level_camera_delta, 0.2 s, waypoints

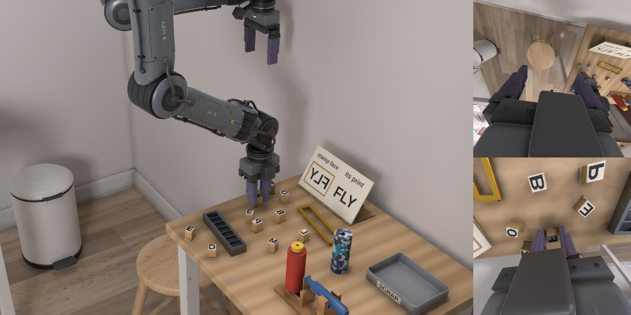R 69 962 1411, 0 100 0, -81 0 -58, 31. L 74 668 1673, 0 100 0, 55 0 -83, 94. Base. Camera 1789, 1 51 86, 100 -1 0

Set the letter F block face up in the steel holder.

R500501500500500500500 L500500500 B499500500
